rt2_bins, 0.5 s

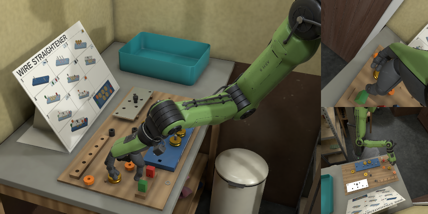R 469 -361 69, 0 0 -100, 70 -71 0, 42, tips 15 18 124, 24 75 125, 7 75 125, -10 40 66. Base. Camera 843 328 808, -48 -68 -55, -83 56 2

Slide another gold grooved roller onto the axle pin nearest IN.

0 132 87 107 128 129 98 142 128 128 128 128 128 128 128 128 128 128 128 128 128 128 128
